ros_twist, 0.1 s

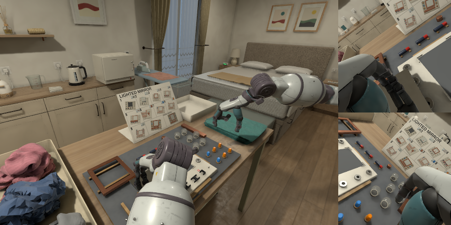R 652 -273 173, 0 -1 -100, 94 34 0, 57, tips 22 4 153, 22 109 154, 9 54 93. L 690 162 72, 2 2 -100, -100 -1 -2, 119, tips 22 19 149, 30 -135 151, 6 -135 153. Base. Camera 314 440 599, 65 -62 -44, -68 -73 2

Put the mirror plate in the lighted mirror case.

right_twist: {linear: {x: 0.000, y: 0.000, z: 0.000}, angular: {x: 0.00, y: 0.00, z: 0.00}}
right_gripper: {position: 0.051}
right_thumb: {thumb_x: 0.000, thumb_y: 0.017, thumb_z: 0.000}
right_index: {index_x: 0.000, index_y: 0.000, index_z: 0.000}
right_middle: {middle_x: 0.000, middle_y: 0.000, middle_z: 0.000}
left_twist: {linear: {x: 0.057, y: -0.217, z: 0.006}, angular: {x: 0.03, y: -0.02, z: 0.01}}
left_gripper: {position: 0.119}
left_thumb: {thumb_x: 0.000, thumb_y: 0.000, thumb_z: 0.000}
left_index: {index_x: 0.000, index_y: 0.000, index_z: 0.000}
left_middle: {middle_x: 0.000, middle_y: 0.000, middle_z: 0.000}
cmd_vel: {linear: {x: 0.000, y: 0.000}, angular: {z: 0.00}}
